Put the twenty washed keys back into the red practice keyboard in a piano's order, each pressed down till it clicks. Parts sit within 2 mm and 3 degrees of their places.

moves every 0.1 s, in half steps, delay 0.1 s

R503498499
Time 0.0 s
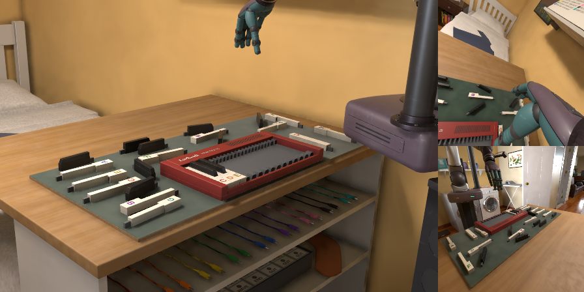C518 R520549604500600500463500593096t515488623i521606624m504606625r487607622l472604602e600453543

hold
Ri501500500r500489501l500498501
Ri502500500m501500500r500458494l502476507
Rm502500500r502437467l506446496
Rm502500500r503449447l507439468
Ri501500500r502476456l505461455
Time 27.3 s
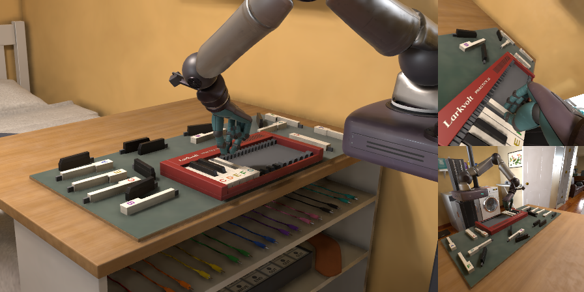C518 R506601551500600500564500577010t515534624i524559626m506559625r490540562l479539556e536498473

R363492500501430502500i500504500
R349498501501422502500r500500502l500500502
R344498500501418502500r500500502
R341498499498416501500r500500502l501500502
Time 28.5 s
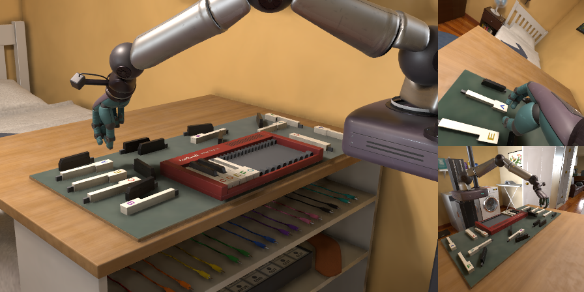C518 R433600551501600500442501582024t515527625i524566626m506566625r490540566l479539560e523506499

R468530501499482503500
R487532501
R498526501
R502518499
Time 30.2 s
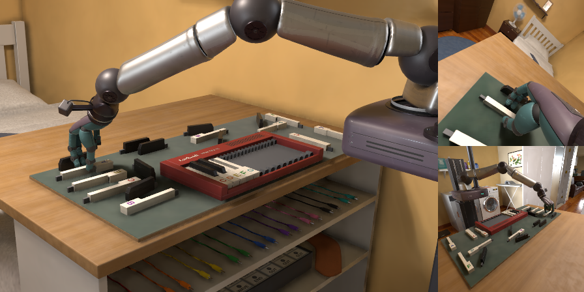C518 R422614549500600500430500572022t515528625i524565626m506565625r490540566l479539560e518521506

Rt500505500i500494500m500496501
Rt500505500i500494500m500495500
Rt500501500m500494500
Ri499499499m500494499
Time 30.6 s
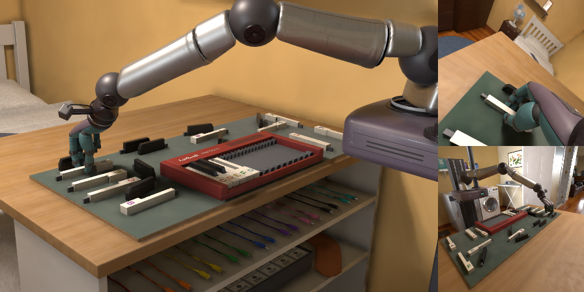C518 R422615549500600500430500572010t515534625i524559626m506560626r490540566l479539560e518522506

Rt501507498i499495499m500498499
Rt501514496i499494498m500497498r500500498l500500498
Rt502518495i499492498m500496497r500500497
Rt502516495m500495497l501500497
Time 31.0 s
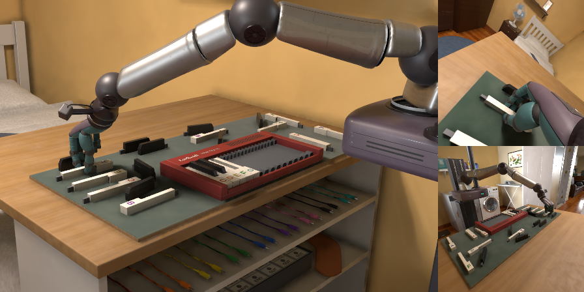C518 R422615549500600500430500572008t515534625i524557626m506558626r490540565l479539559e518522506

Ri498492497m500494497r500500497
Rr500500497l501500498
R503494501l500500498
R503482501m499494497r500500497l500500498
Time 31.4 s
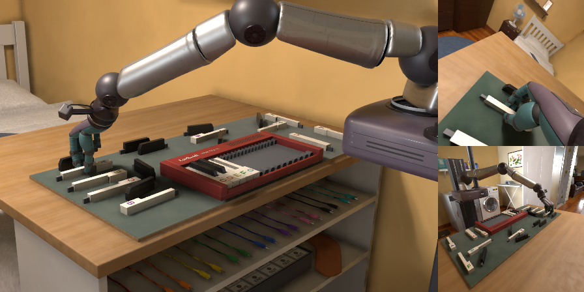C518 R422616549500600500430500572007t515535625i524557626m507558625r491540561l480539556e518522506

R504458500
R506426499500502500500r499500497l500501498
R519410500500508500500
R539418502502516499500
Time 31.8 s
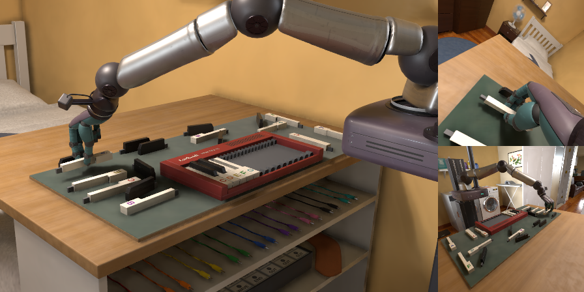C518 R422608549500600500431500572007t515535625i524557626m506558625r490540558l479540553e519518506

R569444506502530499500r500501499l500501498
R602470507500546500500
R632486510500560500500
R651492510500570500500r500502499l500501499
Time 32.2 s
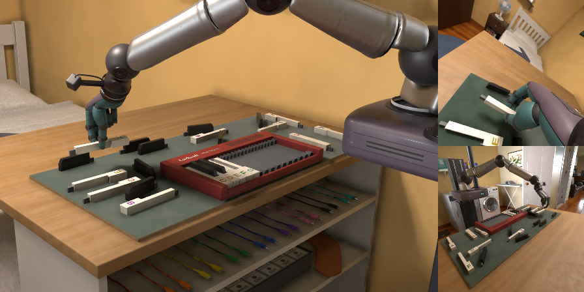C518 R434599550500600500445500584007t515535625i524557626m506558625r490541557l478541551e523506499

R660496511500574500500
R664498514502576499500
R666498513501576497500e532488429
R668498512501578497500
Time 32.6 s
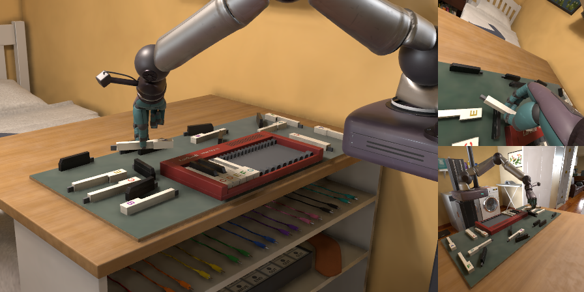C518 R460599552499600500484500599007t515535625i524557626m506558625r490543556l478542551e529500484

R668498512499578498500
R668498512500578500500
R663500512502576499500
R658498511501572497500
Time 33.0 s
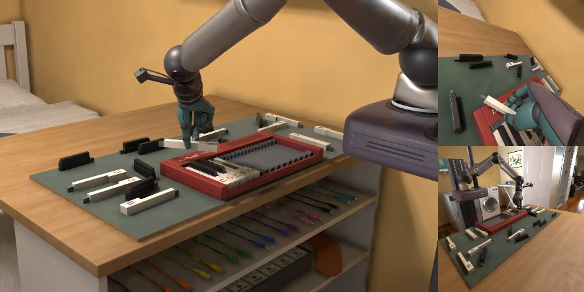C518 R488599554499600500529500596007t515535625i524557626m506558625r490543556l478542551e534497476

R642500508499566498500
R622504509499556498500
R595512506499542498500
R563520504501530497500
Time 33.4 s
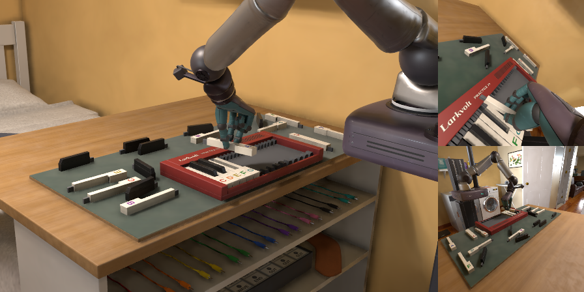C518 R511599555500600500561500579007t515535625i524557626m506558625r490543556l478542551e537495473

R539526502
R520530502500508500500
R512526500500504500500
R504518500
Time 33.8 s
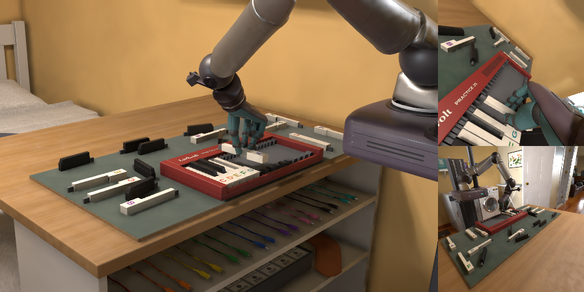C518 R517604556500600500569500573007t515535625i524557626m506558625r490543556l478542551e536497474

R502510499
hold
hold
hold
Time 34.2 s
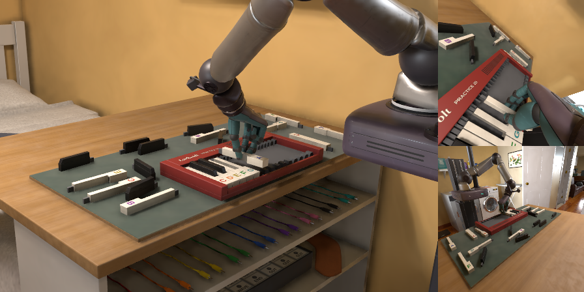C518 R517606556500600500569500572007t515535625i524557626m506558625r490543556l478542551e534498474

R501500502499504503500
R500502504498508504500
R499504505496508500500
R499506505492504495500
R499510503491502493500
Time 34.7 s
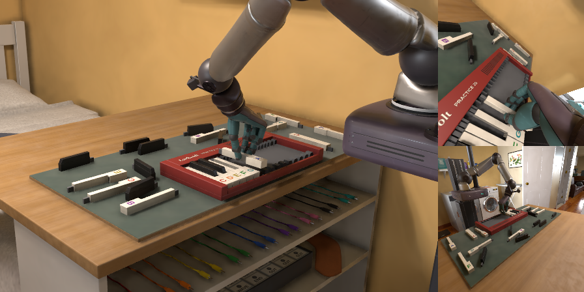C518 R516606556500600499572501570007t515535625i524557626m506558625r490543556l478542551e534498476

R501512502493500492500
R501514502
R503512501500500500500
R504510500
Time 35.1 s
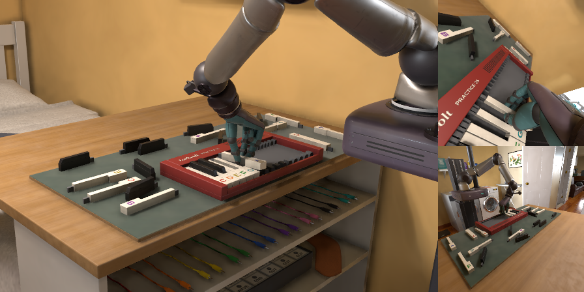C518 R516609556503600495572501569007t515535625i524557626m506558625r490543556l478542551e531500479

R504506500t501511497i499494498m500496499
Rt500504499i500498499m500499499
Rt500499500i500501500m500501500
Rt500497500i500503500m500503500
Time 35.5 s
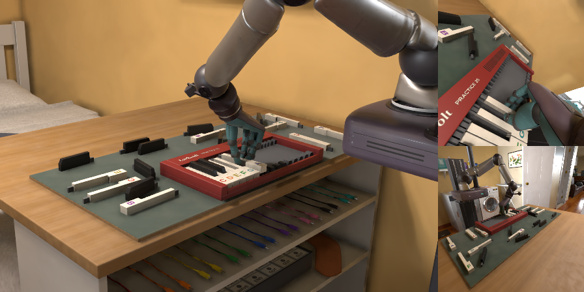C518 R516610556503600496572501569009t514535625i525558626m506559626r490543556l478542551e531501479

Rt500495500i500505500m500505500
Rt501494499i500507499m500506499r500500503l500498504
Ri499504499m500502499r500499504l500499503
Rt501494500r500498507l501498506
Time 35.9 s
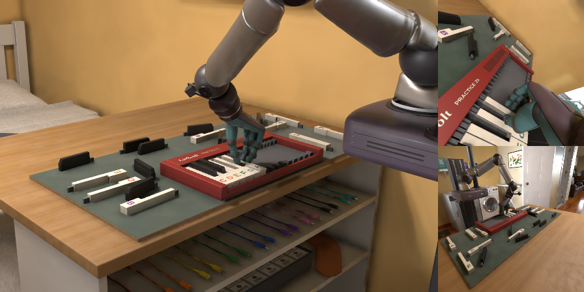C518 R517610557503600496572501569017t515532624i524564626m506565625r490542558l478541552e531501479

Rm500499500
Ri500499500r500501503l500500503
Rt500495501r500500502l500500502
Rr500500502l500500502
Rt500494501l501499502
